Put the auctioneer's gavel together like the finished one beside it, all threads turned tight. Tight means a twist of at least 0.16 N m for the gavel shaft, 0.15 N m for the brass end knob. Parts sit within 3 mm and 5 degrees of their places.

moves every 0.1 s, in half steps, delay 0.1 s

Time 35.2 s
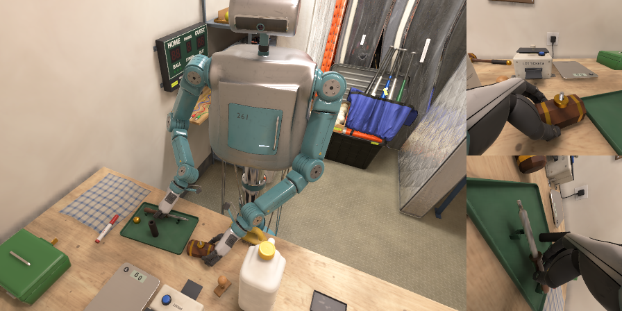C539 R422722423446582519468500405012t516532625i521560625m505559626e435661505 L476723379435574516524500597051t515488625i520422626m505422626e571664432

R518456482494500482500
R524456475493498476500e481492494
R529458472490498469500
R534460468489498465500
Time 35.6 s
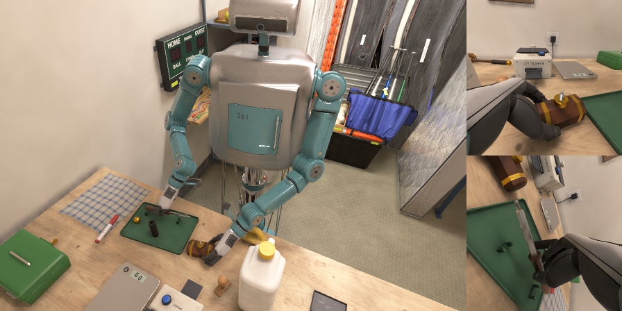C539 R426713420457589514468500405012t516532625i521561625m504559625e432659505 L476723379435574516524500597051t515488625i520422626m505422626e571664432

R536460467489500465500
R534462467489500465500
R534464467489498465500
R534466468489498465500
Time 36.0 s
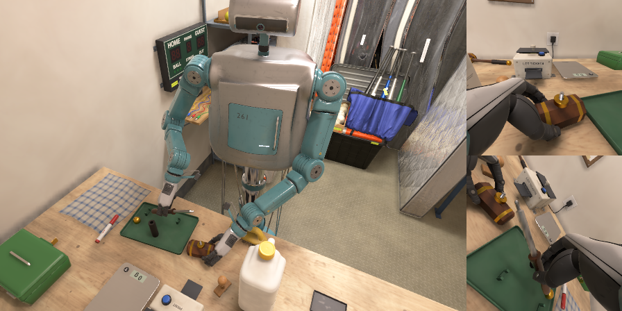C539 R434705412481598506469500405012t516532625i521561625m504559625e430659503 L476723379435574516524500597051t515488625i520422626m505422626e571664432

R534468468490500463500
R536470467490500463500
R536472467489498465500
R534474467489498465500
